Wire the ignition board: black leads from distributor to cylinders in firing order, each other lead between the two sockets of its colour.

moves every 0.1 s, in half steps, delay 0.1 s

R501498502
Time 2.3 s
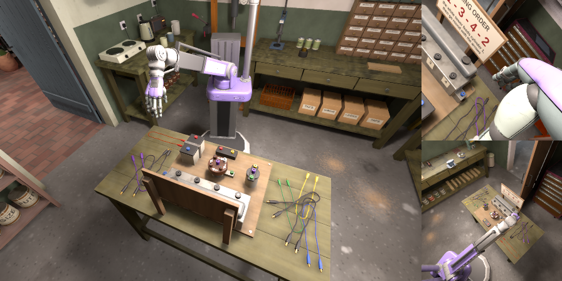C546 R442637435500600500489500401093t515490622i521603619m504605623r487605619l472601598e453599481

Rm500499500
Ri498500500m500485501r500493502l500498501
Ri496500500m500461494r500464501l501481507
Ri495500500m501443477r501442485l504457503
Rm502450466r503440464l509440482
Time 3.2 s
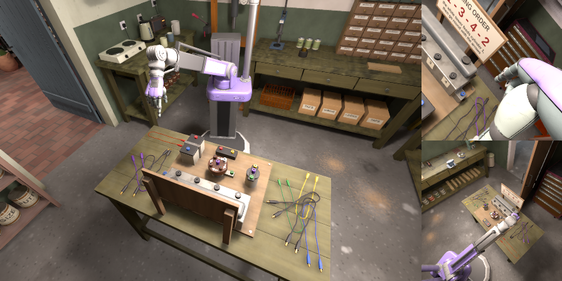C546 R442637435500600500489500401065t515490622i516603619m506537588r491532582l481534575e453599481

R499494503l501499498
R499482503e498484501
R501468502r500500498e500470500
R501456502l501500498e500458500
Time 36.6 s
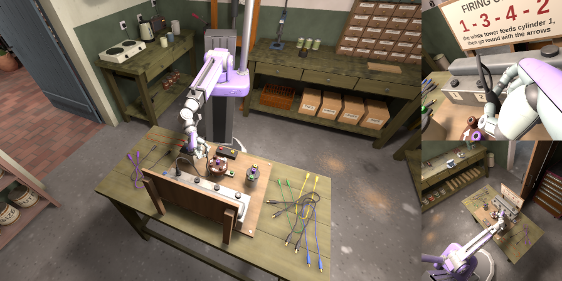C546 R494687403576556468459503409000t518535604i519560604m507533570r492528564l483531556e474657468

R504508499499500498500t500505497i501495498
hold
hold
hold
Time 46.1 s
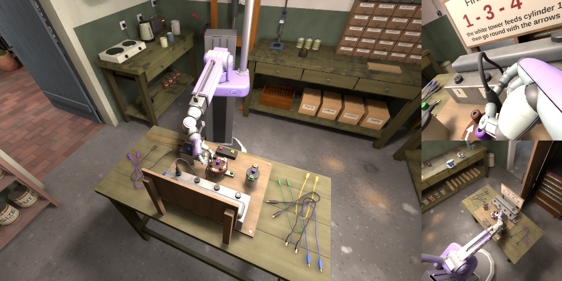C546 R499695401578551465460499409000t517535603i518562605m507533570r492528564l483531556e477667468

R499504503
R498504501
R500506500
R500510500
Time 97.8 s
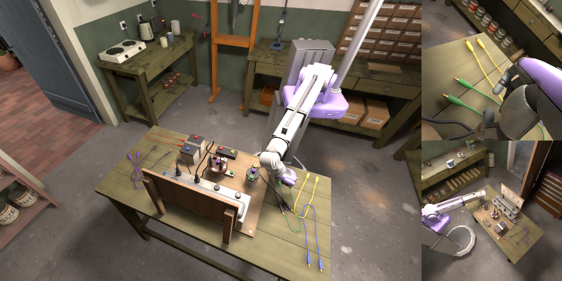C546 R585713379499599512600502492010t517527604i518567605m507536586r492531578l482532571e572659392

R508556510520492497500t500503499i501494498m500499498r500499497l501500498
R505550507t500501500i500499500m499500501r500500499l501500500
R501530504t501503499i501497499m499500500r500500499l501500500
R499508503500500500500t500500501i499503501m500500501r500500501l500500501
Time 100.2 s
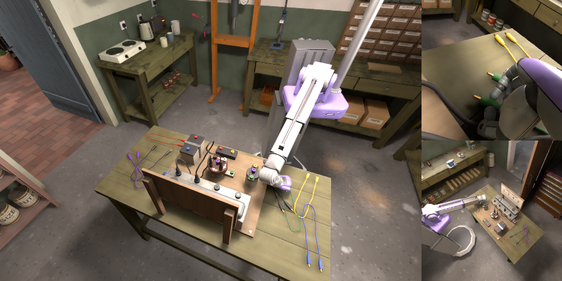C546 R587733389498596529600501501001t516530604i520555603m506536587r492531579l482532570e573679390

Rt502506498i501496497m500499496r500499496l501500497
R501502502t501508497i501494496m500498496l502499496
R503488501m500498496r500499496
R503472501t500506497i501493496m500498496r500499496l501499496
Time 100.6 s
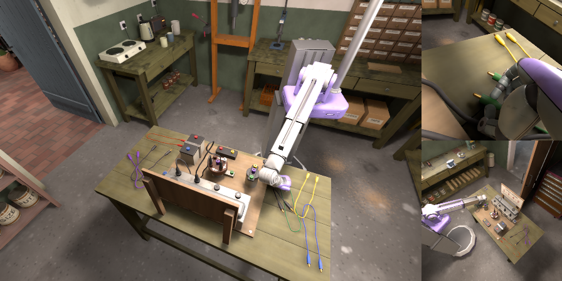C546 R587733389499596529600501501000t518534604i519555603m506535583r492530576l483531567e573678391

R502464499i502492496m500498496r500499496l501499496
R500464500t501505496i502491495m500499496r500499496l501499496
R500478500t500504496i501492495m501499496r500499496l501500496
Rt500503497i499493496m501499496r500499496l501500497
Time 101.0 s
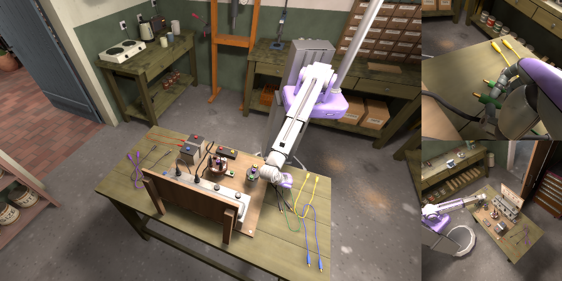C546 R587727389499596529600500501000t518535605i522556604m506533579r492529572l483530563e573674391

Rm500499496r500499496
R501498502m500499496r500499496l500500498
Rt500501497i501494497m500500498r500500497l500501499
Rm500501500r499501499l500501501
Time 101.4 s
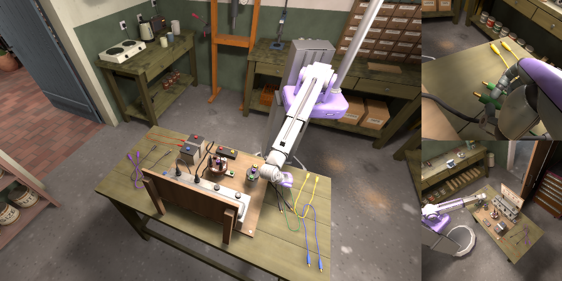C546 R587726389499596529600500501000t518535605i519556604m507532574r492528568l484530559e573673391

Rm500501502l500501503
R498506501502500499500
R499518503506500500500
R501528502508500499500
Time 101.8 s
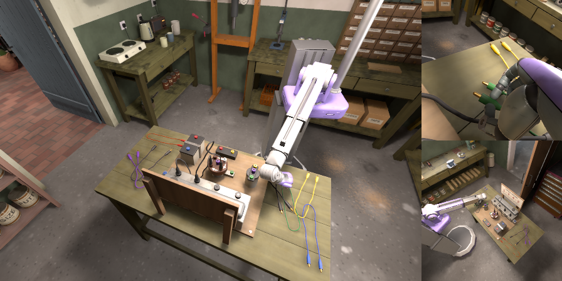C546 R587726389500595530600500501000t518534605i519556604m507533575r492529568l483531560e573673390

R501532502506500500500
R500524500t500501499i501497499r500500499
R500510500t499500500i501500500r500500499l500500499
R501502502500500500500t500499500i500501500r500500499l500500499
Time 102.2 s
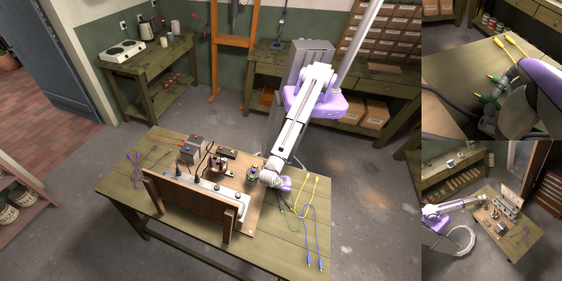C546 R587732389500594534600500501000t518534605i520556604m507533575r492529568l483531560e573680388

Rr500500499l500500501
Rt500498500i499500500r500500501l500500501
Ri499501500r500500501
Rt500494500i499505500
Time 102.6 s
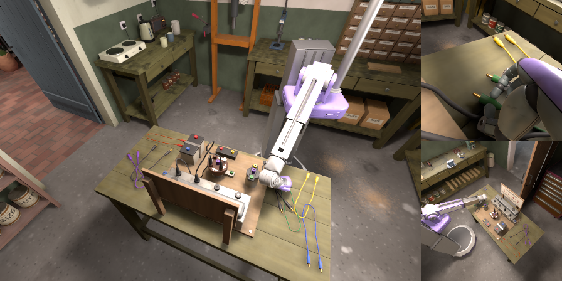C546 R587732389499594535600500501000t518533604i519558605m507533575r492529568l482531560e573680388

Rt499492502i499509501m500501503r500501503l500500504
Rt499493500i499507500m500502506r500501506l500501505
Ri500503500m499502506r500502507l500501508
R498502501t499499501m499503505r500501504
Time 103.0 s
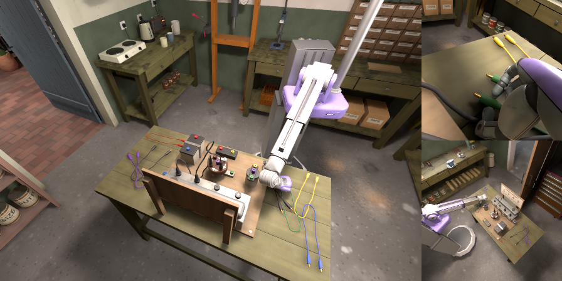C546 R587732389499594535600500501007t518528604i518565605m507534578r492530572l482531563e573680388

R498506501t499501500i500499500m500501503r500501503l500501505
R499508503t499501501i500497500m500501505
Rt499504500i500495499
Ri501495499
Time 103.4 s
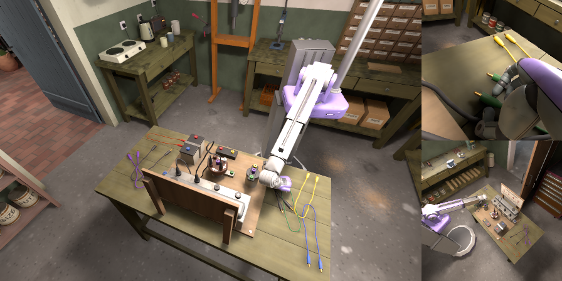C546 R587733389499594534600500501007t518528603i518565605m507536584r492531578l482532569e573680388

Rt500503501i501495499l500500501
Rt500499501i501495499
Ri500495499
Ri500496499
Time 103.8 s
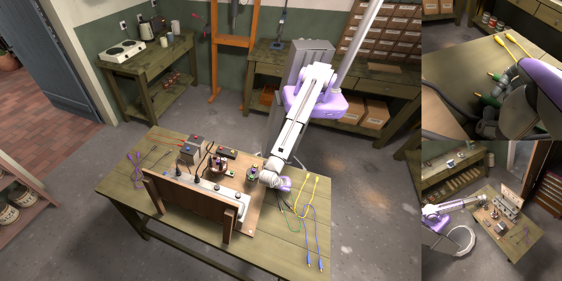C546 R587733389499594534600501501003t518529604i519558604m506536586r492531578l482532570e573680388

Ri500496499
Ri501496499
Ri501496499
Rt499501500i500499499
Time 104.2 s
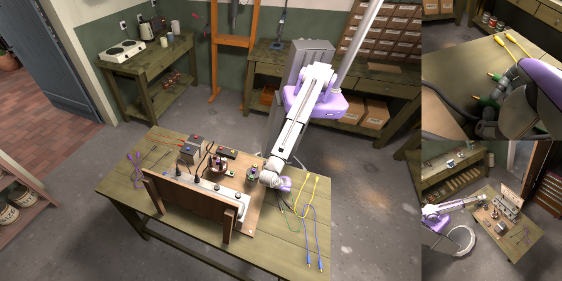C546 R587733389499594534600501501002t518528603i520554603m506536586r492531578l482532570e573680388

Rt499505499i500497498m500500498r500499498l501500499
Rt500507498i501495496m500498496r500499496l501499496
Rt500507498m500498496l502499496
R503496501t499507497i501493496m500498496r500499496l502499496
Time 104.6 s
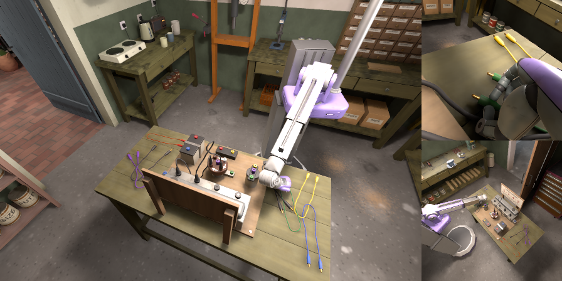C546 R587733389499594534600501501000t519531604i520553602m506535585r492531576l482532568e573680388

R503482501t499506497i501493496m500498496r500499496l501500496
R503470501t499506496i500492495m500499496r500499496l501499496
R501462502t500507495m500499496r500499496l501499496
R501470502i499491494m500499496r500499496l501500496
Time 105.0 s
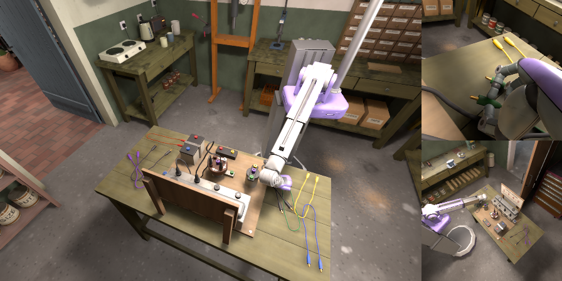C546 R587730389499594534600500501000t518533606i523554604m506533579r492530572l483531563e573677388

R501486502m500499496r500499496
Rm500499496r500499496l500500498
Rm500500496r500499496l500500498
hold
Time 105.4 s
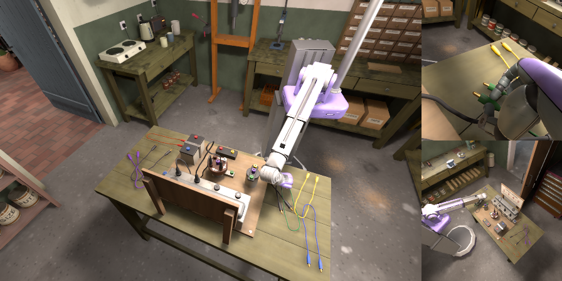C546 R587726389500594534600500501000t519534606i519555604m507532574r492528568l484531559e573674389

R506500511
R516502526498500501500m500500497r500501498
R527504539496500499500
R536506549496502499500
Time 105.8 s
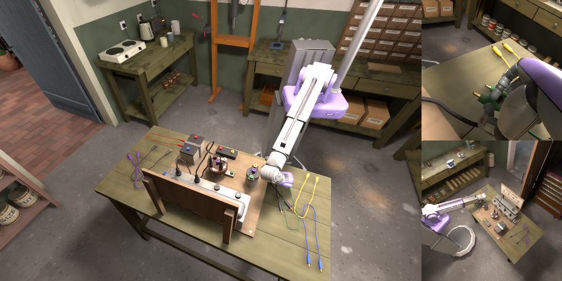C546 R589726392500594534600500501000t519534606i519555604m507532571r492528565l483531557e575674391

R538510554496502499500r499501498
R538512554496500499500
R533516546496500499500
R522524533
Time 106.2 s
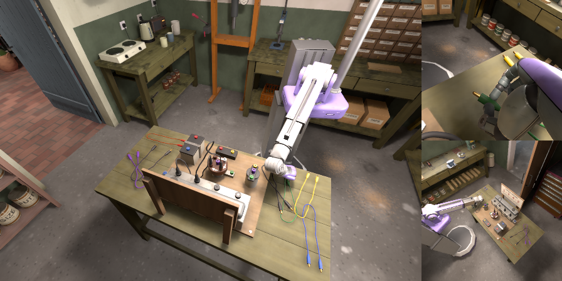C546 R597728402500595531600500500000t519534606i519555604m507532569r492529565l483531557e582675404

R511522519498500501500t499503497i501495497r500500499
R505510507t499500500i500501500r501500500
Rt500499500r500499500
R500502500r499500500
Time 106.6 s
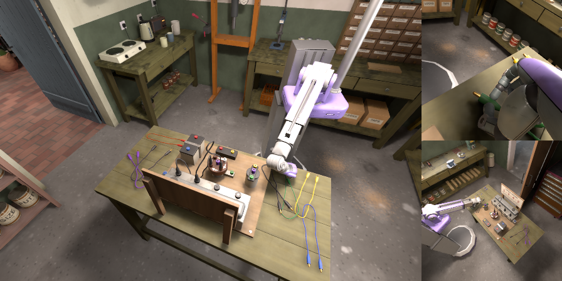C546 R600732407500596529600500500000t519534606i519556604m507532569r492529565l483531556e586677409

Rt500498500i500501500r499500500
hold
Rt500494501i499505501m500500501l500500501
Rt498492499i498510501m500500503r500500503l500500506
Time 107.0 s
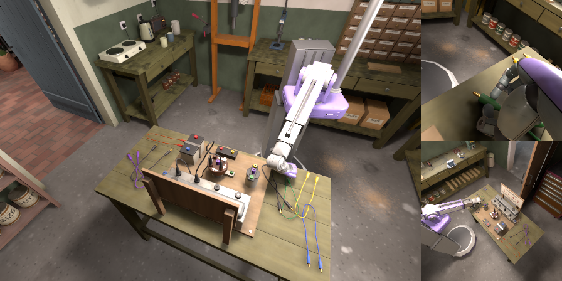C546 R600732407500596529600500500000t519532606i519557604m507532569r492529565l483531557e586678409

Rt499494499m500502510l500499507
Rt499500498i500504500m500501507r500502508l500501509
R500502500t500504499i500499500m500503511l500501505
R500506500r499502506l500501503
